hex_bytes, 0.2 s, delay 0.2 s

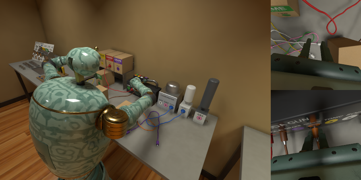R 94 672 1035, 34 84 42, 80 -2 -61, 17. L -336 533 1104, 21 97 13, 55 0 -83, 28. Base. Camera 732, 2 51 86, 100 -4 0

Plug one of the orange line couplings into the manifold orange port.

83C804824800800800FFF800800800800800800BE6800800800
